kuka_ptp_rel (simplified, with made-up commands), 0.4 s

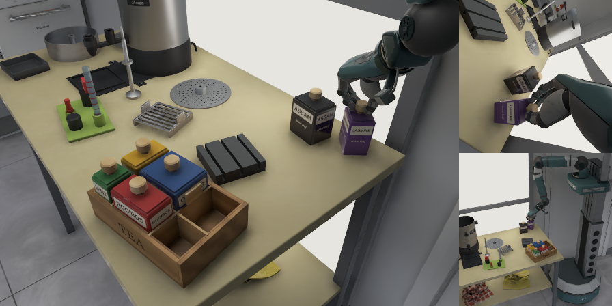R joints 21 84 111 -58 -35, 445 -153 104, 4 -39 -92, 99 11 0, 17, tips 15 31 124, 23 62 125, 7 65 126. Torso joints 935. Camera 37 368 473, 68 -39 -62, -50 -87 -1

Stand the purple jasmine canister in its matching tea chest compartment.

PTP_REL {A1 0.58, A2 -2.81, A3 1.71, A4 2.89, A5 5.62}
GRIP(2.3)
